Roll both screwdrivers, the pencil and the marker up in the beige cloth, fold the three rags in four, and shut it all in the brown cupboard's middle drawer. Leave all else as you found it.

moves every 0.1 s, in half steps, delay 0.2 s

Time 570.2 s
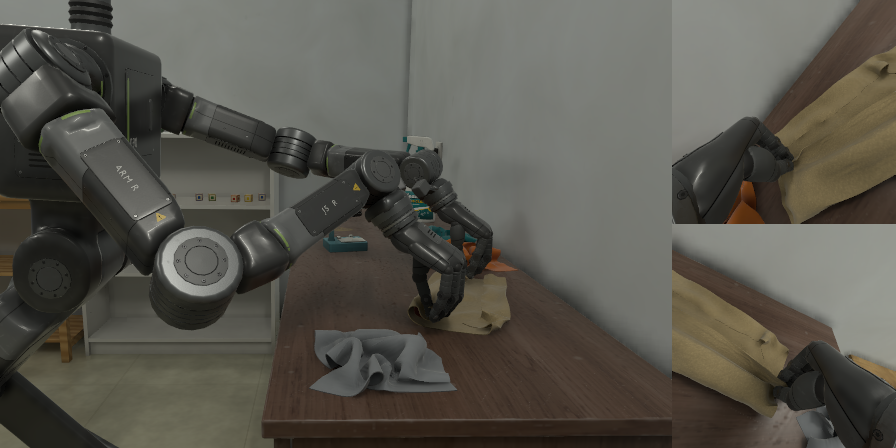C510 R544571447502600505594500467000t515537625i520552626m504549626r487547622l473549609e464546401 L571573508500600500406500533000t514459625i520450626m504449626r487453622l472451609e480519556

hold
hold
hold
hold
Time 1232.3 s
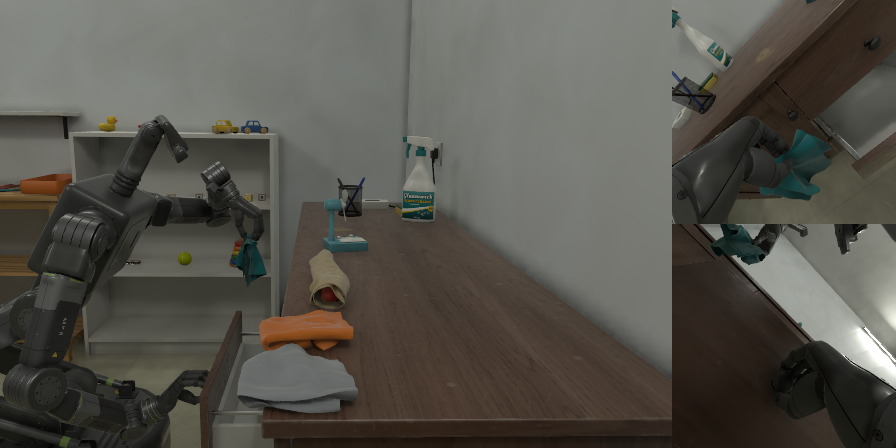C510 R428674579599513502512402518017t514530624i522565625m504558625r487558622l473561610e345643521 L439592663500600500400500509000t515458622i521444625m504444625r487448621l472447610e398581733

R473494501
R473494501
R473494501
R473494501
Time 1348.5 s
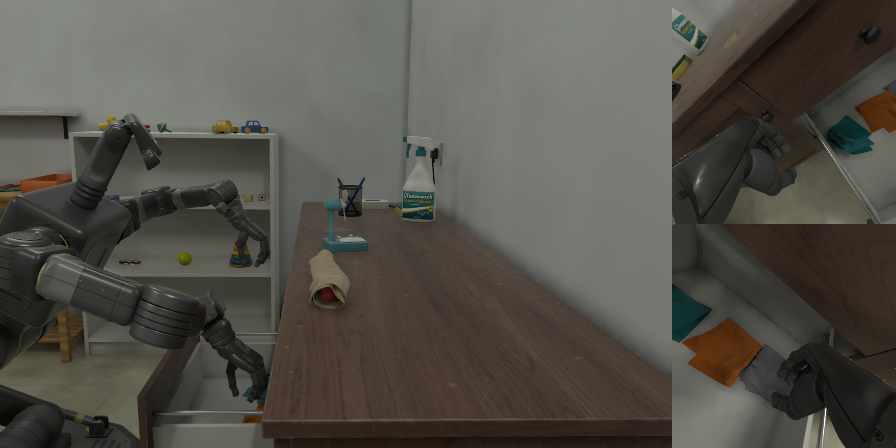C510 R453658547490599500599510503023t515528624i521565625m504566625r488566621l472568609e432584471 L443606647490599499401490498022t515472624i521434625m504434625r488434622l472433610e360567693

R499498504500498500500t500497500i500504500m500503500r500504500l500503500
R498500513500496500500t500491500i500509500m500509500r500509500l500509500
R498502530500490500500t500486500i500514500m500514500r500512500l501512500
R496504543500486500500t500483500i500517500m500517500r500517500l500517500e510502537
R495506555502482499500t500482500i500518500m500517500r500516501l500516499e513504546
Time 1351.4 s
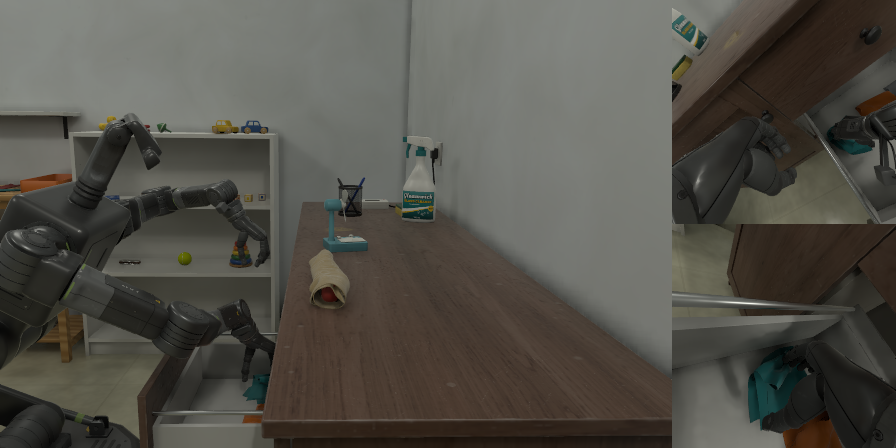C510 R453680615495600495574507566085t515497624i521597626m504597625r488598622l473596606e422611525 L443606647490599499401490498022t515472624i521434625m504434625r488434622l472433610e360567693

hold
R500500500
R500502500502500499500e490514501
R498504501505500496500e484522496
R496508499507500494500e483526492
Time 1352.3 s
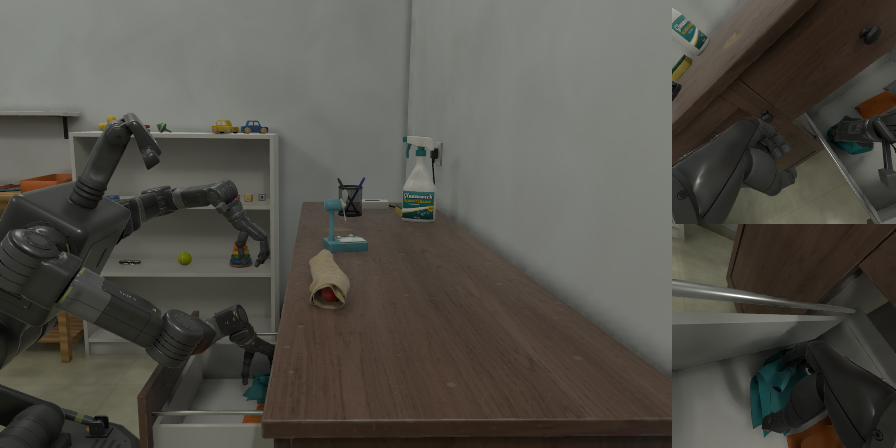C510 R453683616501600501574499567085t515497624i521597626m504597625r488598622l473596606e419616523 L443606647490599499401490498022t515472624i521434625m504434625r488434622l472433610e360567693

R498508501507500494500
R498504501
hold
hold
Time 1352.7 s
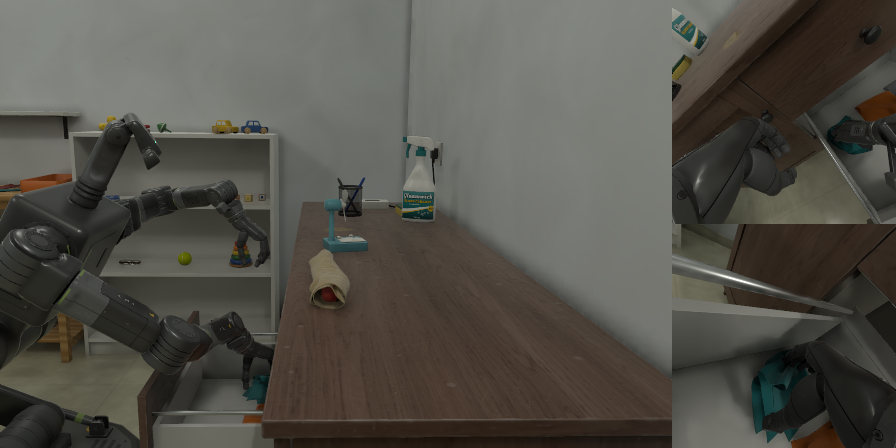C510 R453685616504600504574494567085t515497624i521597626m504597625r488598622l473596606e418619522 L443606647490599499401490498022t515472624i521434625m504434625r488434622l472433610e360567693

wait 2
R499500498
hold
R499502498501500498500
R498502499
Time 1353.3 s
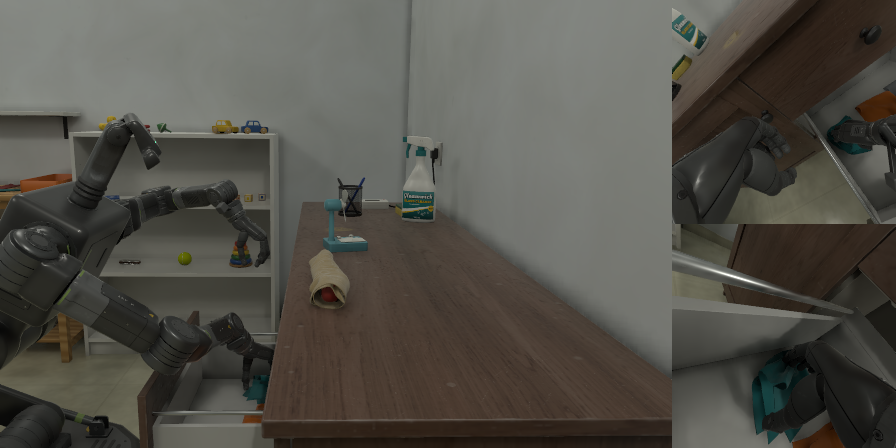C510 R453685616504600505574494567085t515497624i521597626m504597625r488598622l473596606e418619522 L443606647490599499401490498022t515472624i521434625m504434625r488434622l472433610e360567693

R498504499
R498504499
R500504500
R499504498
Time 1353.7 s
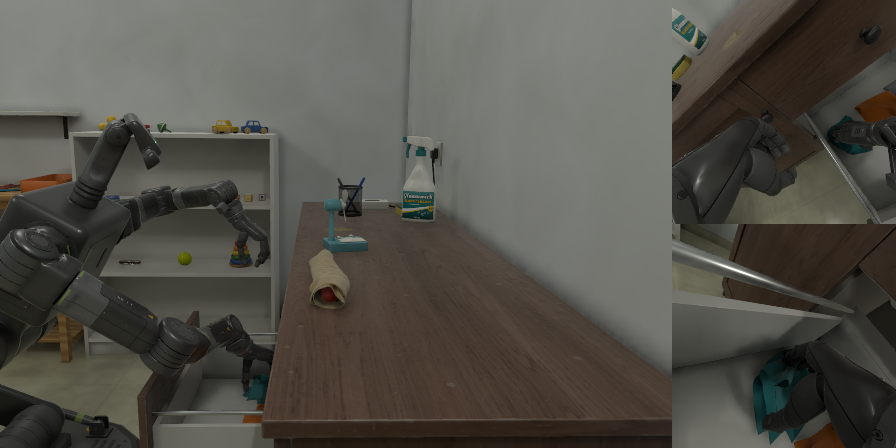C510 R453686616505600505574493567085t515497624i521597626m504597625r488598622l473596606e417620522 L443606647490599499401490498022t515472624i521434625m504434625r488434622l472433610e360567693

R499502498
R498502499
R500502500
R498502501
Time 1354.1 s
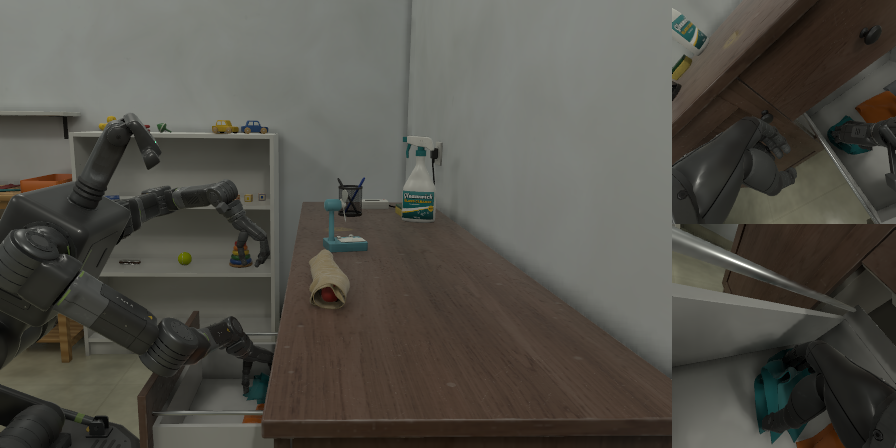C510 R453688616505600505574493567085t515497624i521597626m504597625r488598622l473596606e417620522 L443606647490599499401490498022t515472624i521434625m504434625r488434622l472433610e360567693

R499502498
R499504498
R499504498
R498502499
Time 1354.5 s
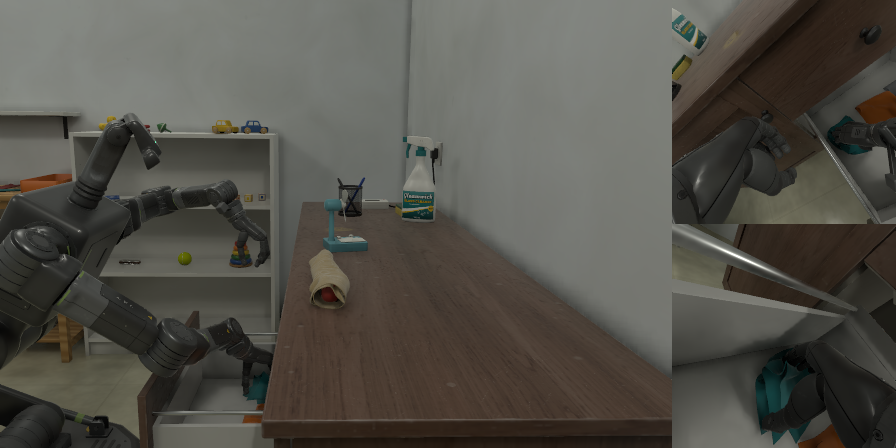C510 R453689616505600505574493567085t515497624i521597626m504597625r488598622l473596606e416620523 L443606647490599499401490498022t515472624i521434625m504434625r488434622l472433610e360567693

R498500499
hold
hold
hold
R499498498
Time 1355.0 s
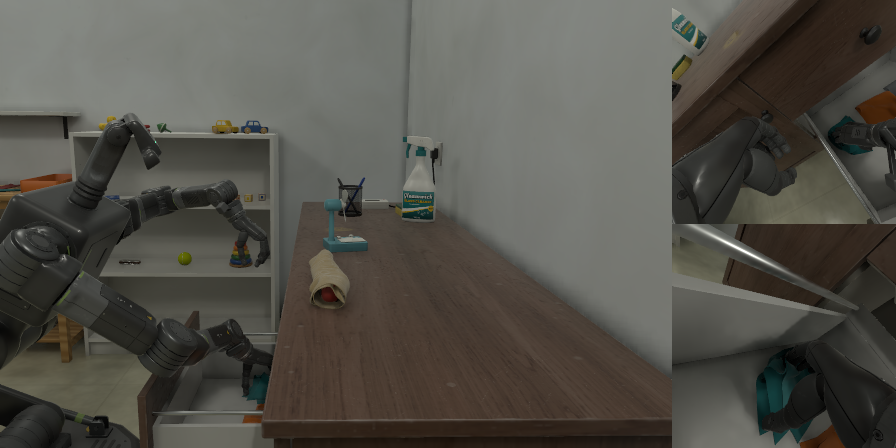C510 R453690616505600505574493567085t515497624i521597626m504597625r488598622l473596606e416621523 L443606647490599499401490498022t515472624i521434625m504434625r488434622l472433610e360567693

R499500498
hold
R499502498
hold
R499498498
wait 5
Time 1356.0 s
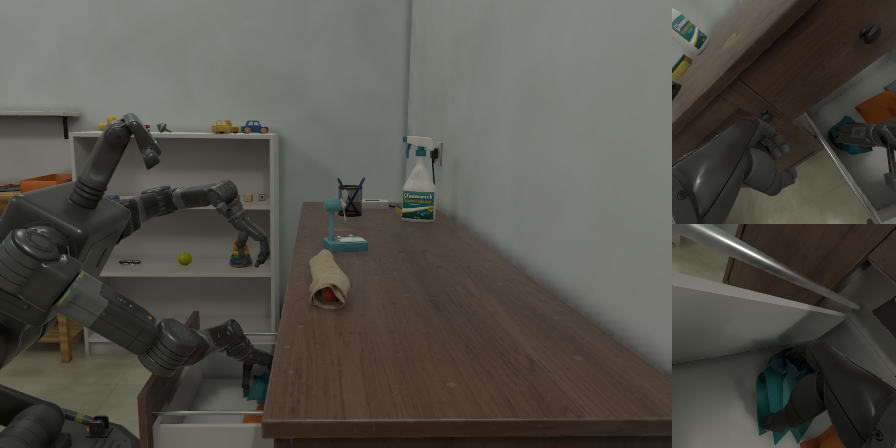C510 R453690616505600505574493567085t515497624i521597626m504597625r488598622l473596606e416621523 L443606647490599499401490498022t515472624i521434625m504434625r488434622l472433610e360567693

R499498496500494500500t500499500i500501500m500501500r500501500l500502499
R500498494500486500500t500493499i500507499m500507500r500507500l499506497
R501498489501482498500t500490498i500508499m500508500r500507500l499507496
R503498489501482498500t500491497i500505499r500506500e504500484
R501498489502484499500t500494498i500502500e501504487
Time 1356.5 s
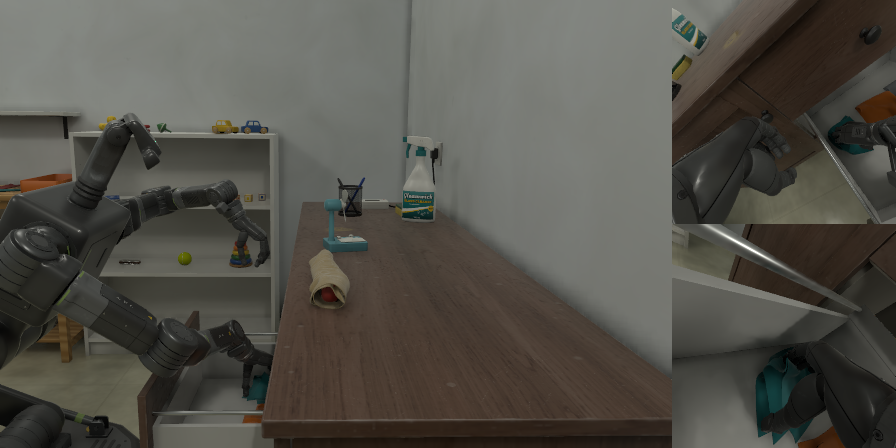C510 R454690615505600505568492573096t515490623i521604625m504604625r487604622l472600605e417620521 L443606647490599499401490498022t515472624i521434625m504434625r488434622l472433610e360567693

R504498491500484500500e501502489
R502498491500482500500t500501501
R502498491500482500500t500503501
Rt500503501
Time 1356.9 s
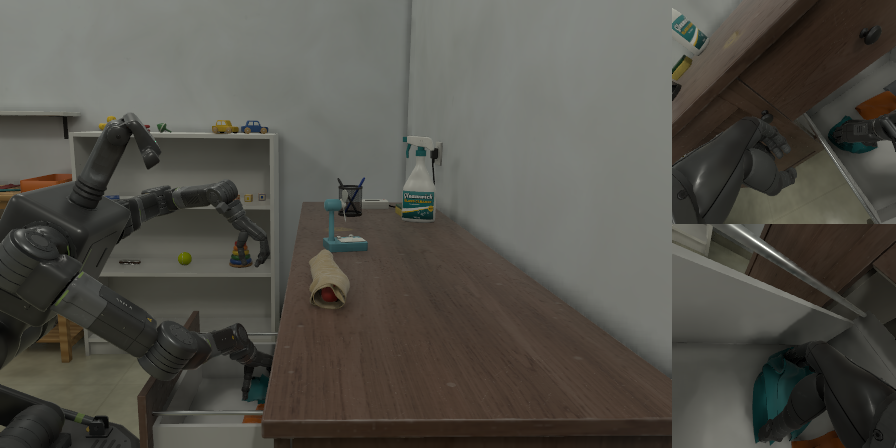C510 R454690614505600506560492579096t515486622i521605624m504605625r487606622l472600605e418620518 L443606647490599499401490498022t515472624i521434625m504434625r488434622l472433610e360567693

Rt499503501
hold
hold
hold
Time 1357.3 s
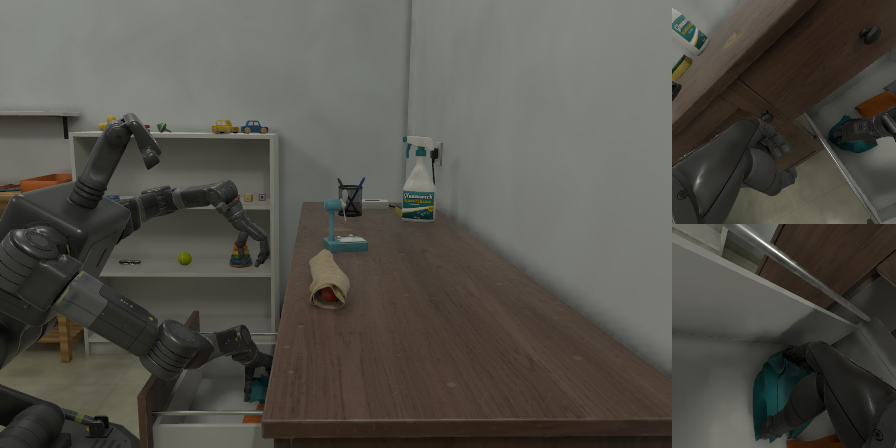C510 R454690613504600506557493582096t515488623i521605624m504605625r487606622l472600605e419619517 L443606647490599499401490498022t515472624i521434625m504434625r488434622l472433610e360567693

R499494498t499507502i500494501m500497500r500498500l500496502
R499488498t500512501i500488501m500491500r500492500l500492504
R499478498t500515501i500486501m500487501r500489500l500488504
R500468500502498499500i500489500m500487501r500489500l500493502
R499458498t500509499i500491500m500488500r500489500
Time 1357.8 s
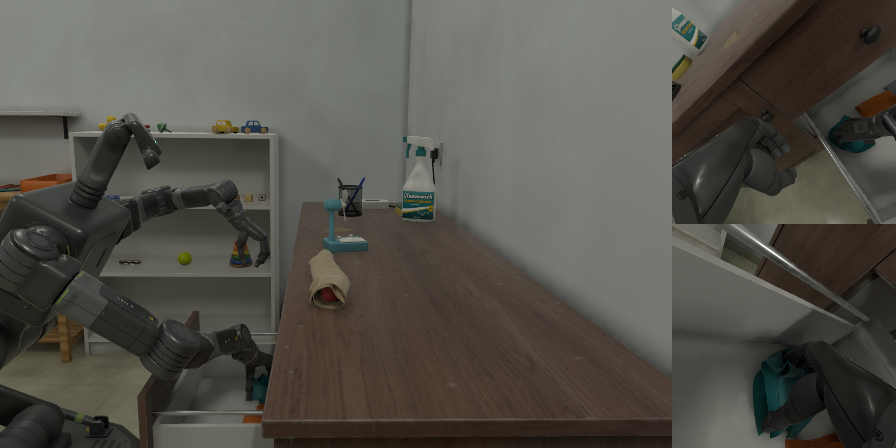C510 R454688613504600506557493582076t515502625i521592626m504595626r488596622l473589609e420619517 L443606647490599499401490498022t515472624i521434625m504434625r488434622l472433610e360567693

R499456496t500504500i500496500m500496500r500490500l500499500
R497458490500506500500t500504500i500497500m500495500r500496500
R496462485498512501500t501515499i500493499m500496499r500494500l500495500
R493466477499522502500t500501500i500499500m500498500r500499500l500499500
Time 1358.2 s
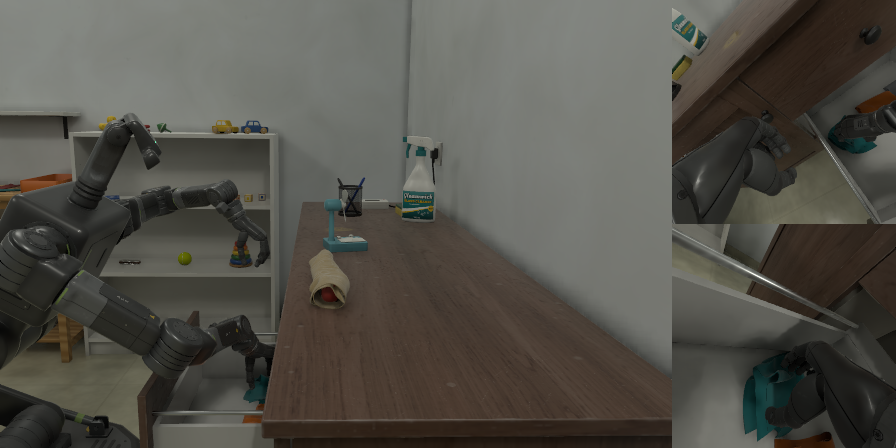C510 R454680612504600506558492581062t515508625i521585626m504586626r488586622l473587609e422617514 L443606647490599499401490498022t515472624i521434625m504434625r488434622l472433610e360567693

R491468469497528503500t500510500i500495500m500497500r500499500
R488472466497532503500t499494500i500503500m500501500e499506484
R490472463497534503500
R490474463497534505500m500501500
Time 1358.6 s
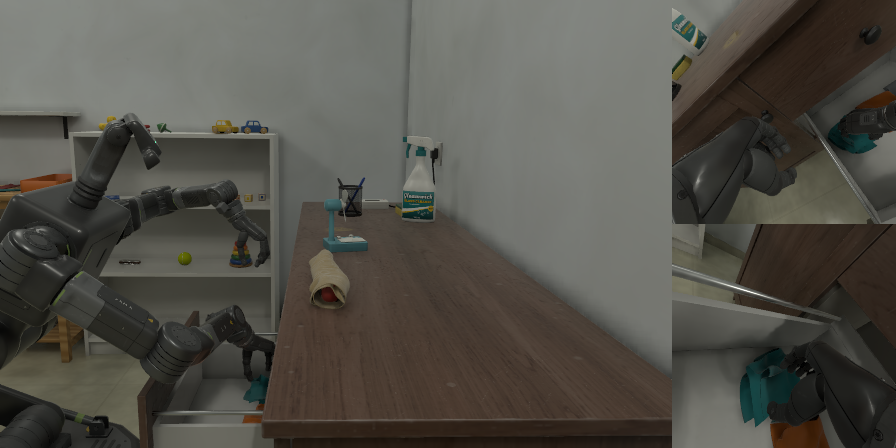C510 R453674606504600504572495569054t515514624i521582625m504584625r488585622l472587609e422618509 L443606647490599499401490498022t515472624i521434625m504434625r488434622l472433610e360567693

R490474463497534505500t500497500
R490476465497532503500
R492480471497528503500
R494484479497520503500
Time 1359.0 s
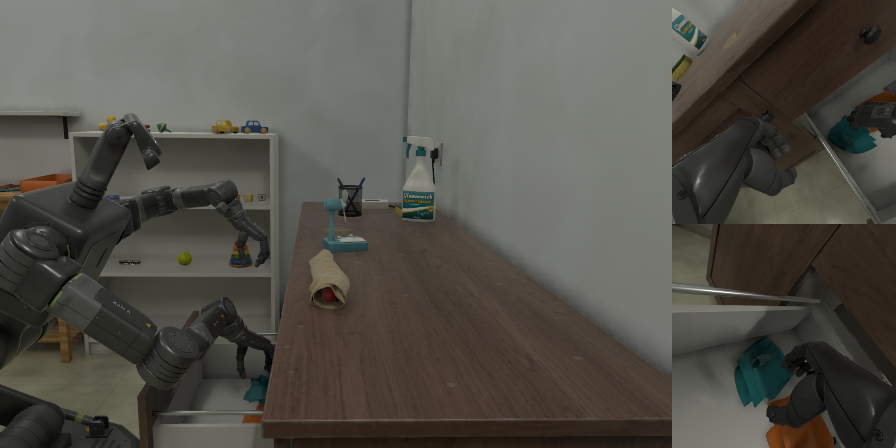C510 R451670599502600502586498552060t515509624i521584625m504584625r488585622l472587609e421620506 L443606647490599499401490498022t515472624i521434625m504434625r488434622l472433610e360567693

R496488487499512502500
R496494493
R497496497
hold
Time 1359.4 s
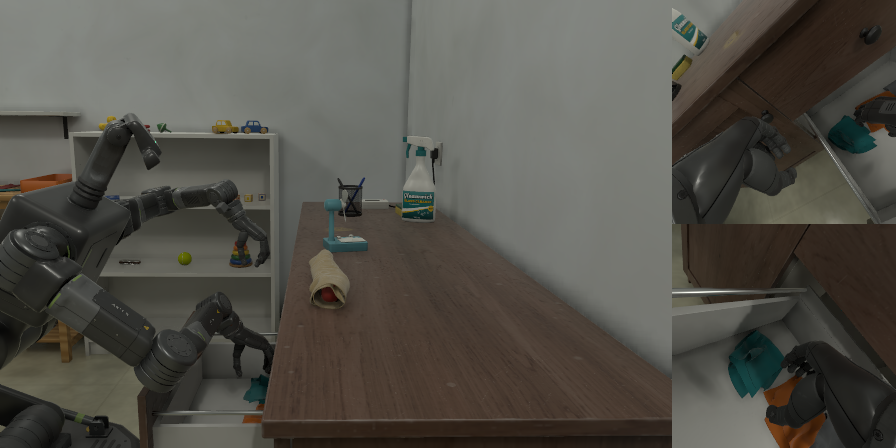C510 R450668597500600501589499545060t515509624i521584625m504584625r488585622l472587609e420620506 L443606647490599499401490498022t515472624i521434625m504434625r488434622l472433610e360567693

hold
R500490492498502501500t500497500i500502500m500503500r500503500l500503500 L499494496t500504500i500496500m500496500r500496500l500496500
R501480483t500492500i500508500m500508500r500508500l500507499 L500490492t500510500i500491500m500491500r500490500l500490500
R503464466498506501500e512486476 L503484482t500515500i500486500m500486500r500486500l501487500
R502450449501508502500l500504499e516480462 L505478476t500516500i500484500m500484500r500484500l500484500
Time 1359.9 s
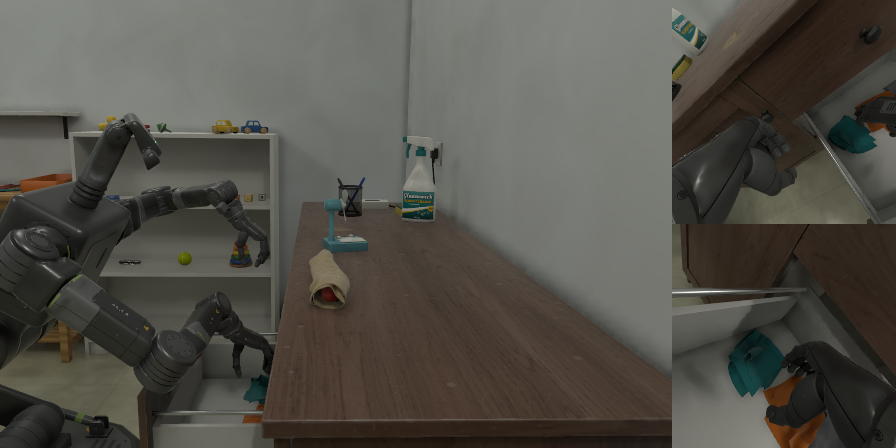C510 R450667596500600500590500544063t515508624i521586625m504586625r488586622l472589609e421620505 L443606647490599499401490498026t515473624i521432625m504432625r488432622l472430610e360567693

R503434437499512504500 L506472469501500498500
R502426429499512504500 L505468467
R503420424497512505500 L507468465501500498500
R503420422497512505500 L508468464t500501500
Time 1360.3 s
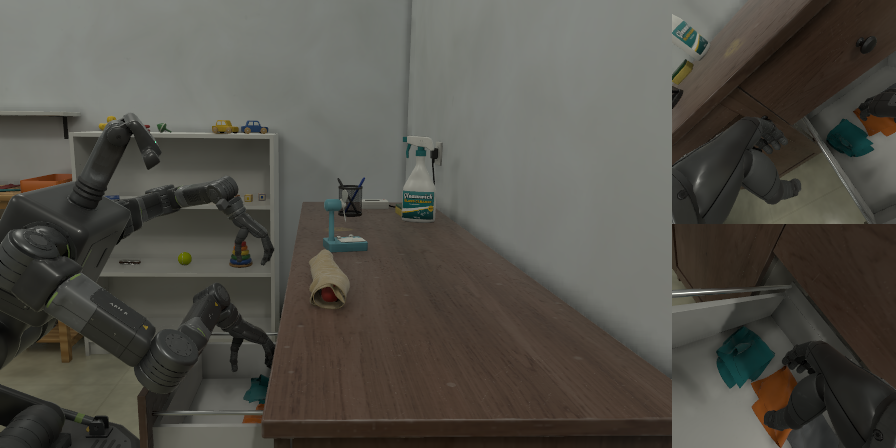C510 R451656585498600500592502538075t515502624i521592625m504592625r488593622l472594608e424616496 L444601642491600499400491498061t515491624i521415625m504415625r488415622l472412610e366566693

R503422424497512505500e513468451 L508468462
R503422424497514505500e513466451 L508466462499500498500
R503422424497514505500e512464453 L507466465
R503420424497512505500e510466454 L507466465501500498500
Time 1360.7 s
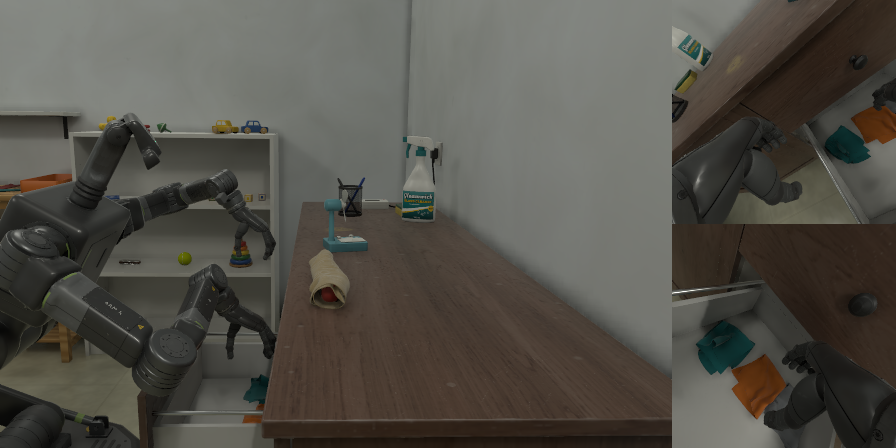C510 R452641570495600499595505530076t515502624i521592625m504592625r488593622l472593608e426610486 L446595635491600500400491498062t515492624i521415625m504415625r488414622l472412610e373564691

R505420422497512503500e507464452 L507468460501500498500
R505422422499512502500e507460450 L509468452
R507424423501510502500e505442438 L509466437499498498500
R509424423503508503500e501424425 L509464423499498498500
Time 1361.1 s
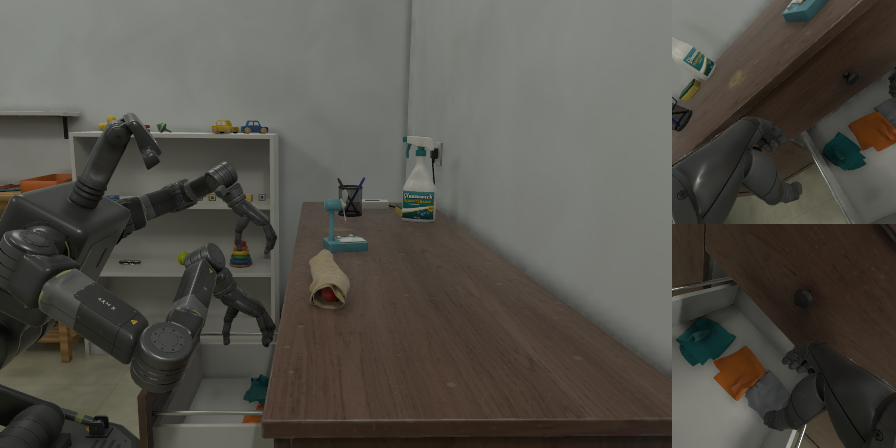C510 R453626555493600498597507522076t515502624i521592625m504592625r488593622l472593608e427603476 L448589627493600500400493498062t515492624i521415625m504415625r488414622l472412610e381561688

R510422420e493420419 L511462409499498496500
R510424418504504501500e484436423 L512462403
R510426420504504501500 L511464399497500497500
R512426419504504501500 L512464397497500497500e580458429
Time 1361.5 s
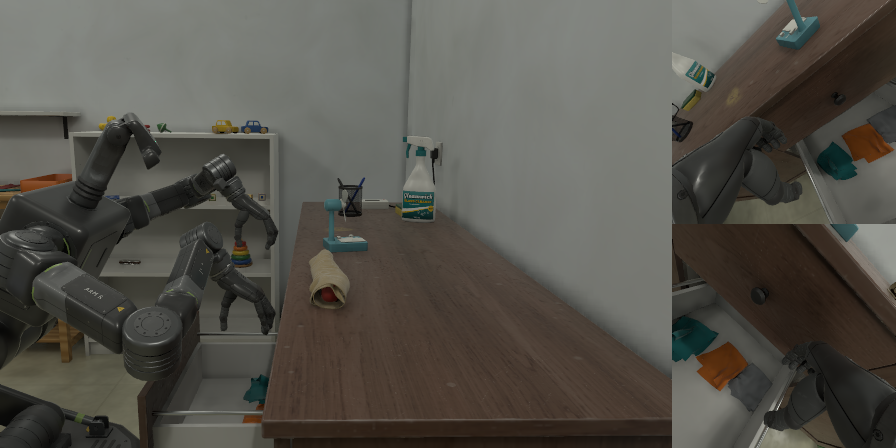C510 R454613542492600500598508518076t515502624i521592625m504592625r488593622l472593608e426590462 L450584614494600499400494496062t515492624i521415625m504415625r488414622l472412610e396554680

R513424421504504501500 L512464397
R512424419504504499500 L510462397499498496500
R510426420504504499500 L510464397
R510426420504504501500 L511464399497498497500
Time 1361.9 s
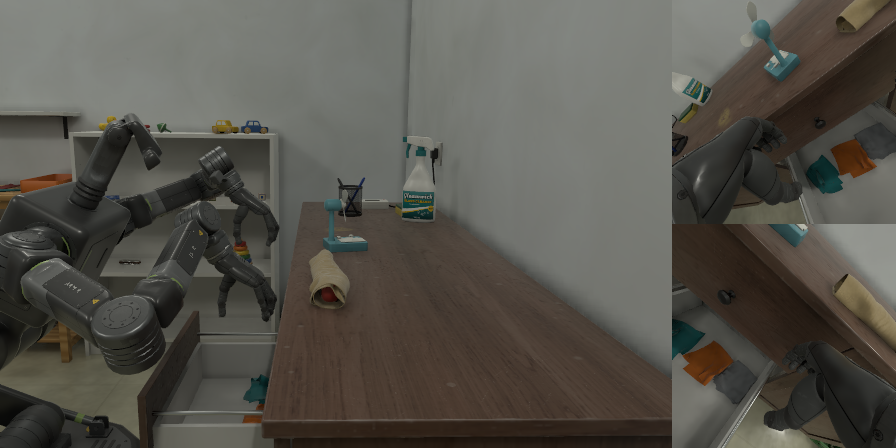C510 R457599527492600504598508516076t515502624i521592625m504592625r488593622l472593608e421582450 L453577594496600498400496496062t515492624i521415625m504415625r488414622l472412610e411546666

R513426421504506501500 L513464399497498497500e549462411
R513426421504504501500e463458457 L511462399e538460408
R511424422504504499500e461450457 L511462399497500497500e533462405
R513426423504504499500e465458464 L513464401497500497500e529470406
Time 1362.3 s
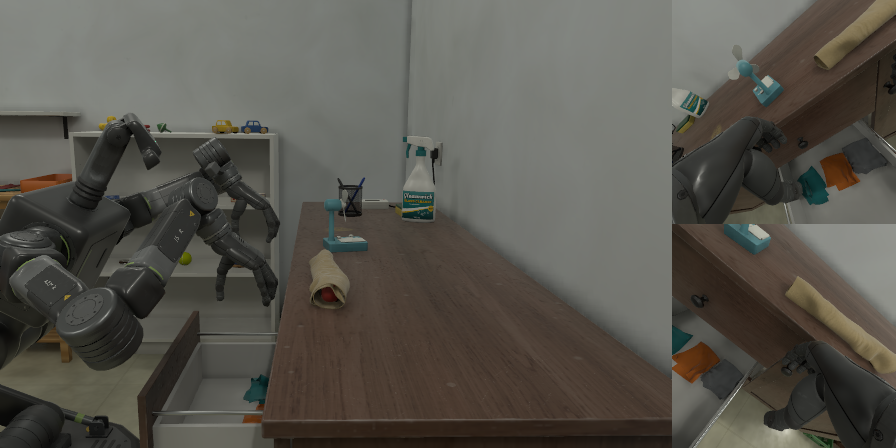C510 R460585511491599507599508513076t515502624i521592625m504592625r488593622l472593608e414576441 L456570574498600497400498495062t515492624i521415625m504415625r488414622l472412610e421538648

R519430428504506499500 L521468405497498497500e524476408
R529434433504504499500 L529468411497498497500
R544442442504502499500 L545474418497498497500
R558452450503500497500 L560480427497498497500
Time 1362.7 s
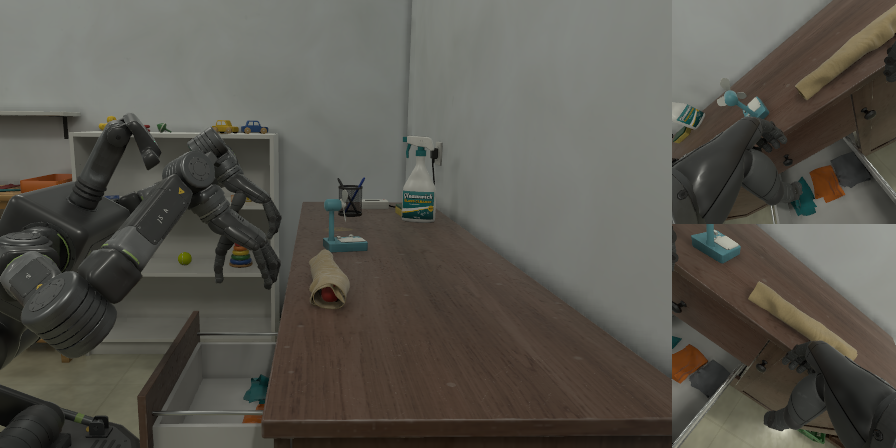C510 R463572497492599510599507510076t515502624i521592625m504592625r488593622l472593608e408568436 L459564555499600496400499494062t515492624i521415625m504415625r488414622l472412610e425532630

R571460459503500495500 L575484435497498497500
R577462463502502493500 L582484439497498497500
R580462467502502493500 L583484441497498497500e501498410
R580462467502500493500 L583484441497498497500e490490407
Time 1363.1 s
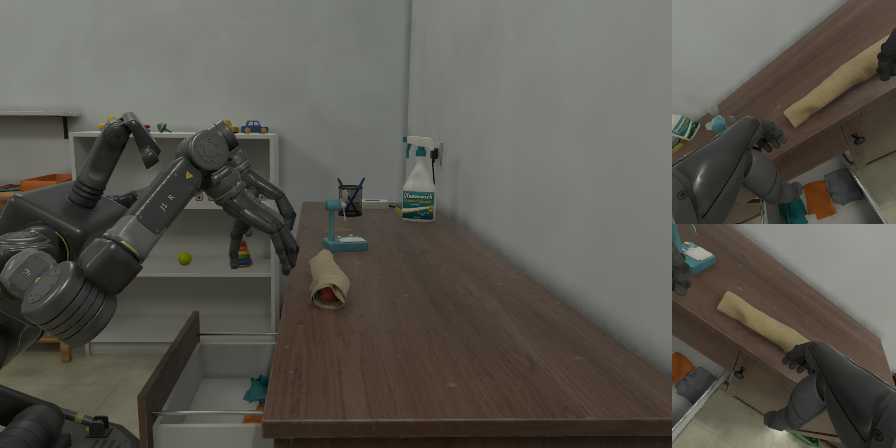C510 R475563487494599513599505510076t515502624i521592625m504592625r488593622l472593608e412565439 L472560540501600494400500493062t515492624i521415625m504415625r488414622l472412610e428532614

R574466468503500495500 L576484445497498497500e486494406
R563470474501500496500 L568484454495498495500e489504410
R544476481501500496500 L549488467497498497500
R528486490 L530492481
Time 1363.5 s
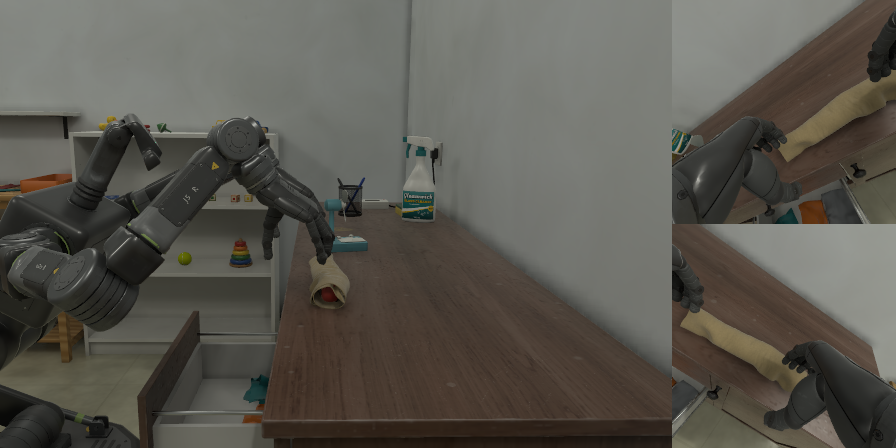C510 R491557480497599515599502510076t515502624i521592625m504592625r488593622l472593608e418561445 L487558528501600493400500491062t515492624i521415625m504415625r488414622l472412610e426531596

R512492497 L512496492
L504496499
hold
hold
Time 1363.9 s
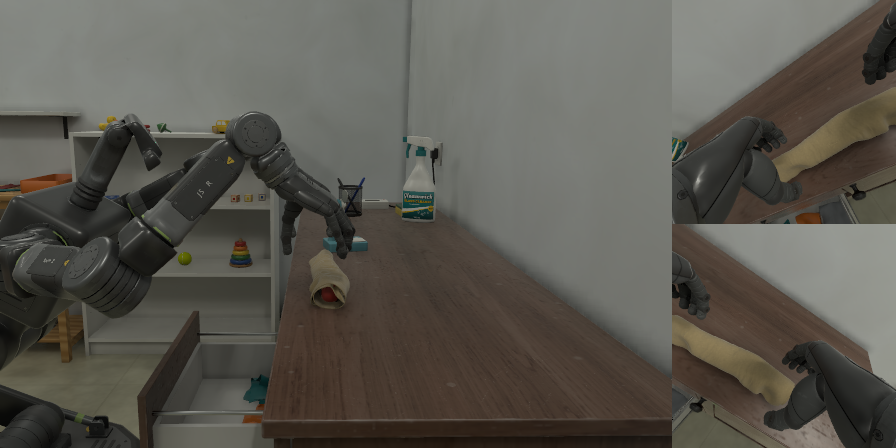C510 R496555478498599515599501510076t515502624i521592625m504592625r488593622l472593608e419559447 L493557524502600492400501491062t515492624i521415625m504415625r488414622l472412610e424532590

R498498501
hold
hold
R497496503 L497498505
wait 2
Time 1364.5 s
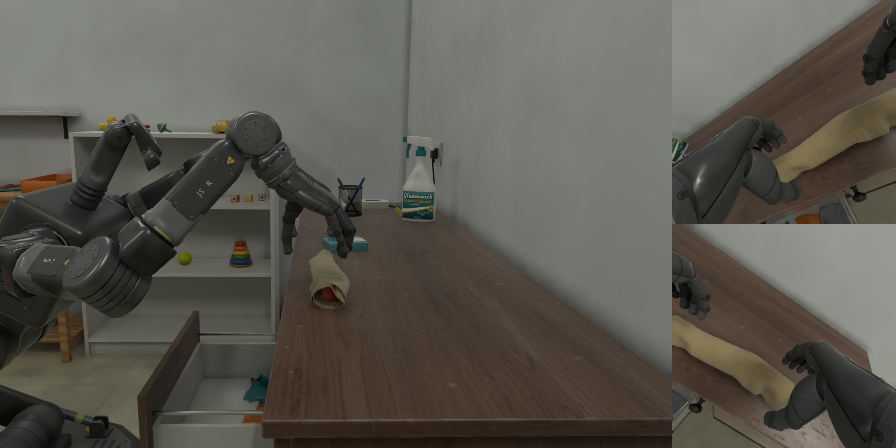C510 R496555478498599515600500510076t515502624i521592625m504592625r488593622l472593608e419559447 L493557524502600492400502491062t515492624i521415625m504415625r488414622l472412610e424532590

R499496502
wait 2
R499498502 L497500503
R499500502 L499502502
R501504504 L501504502
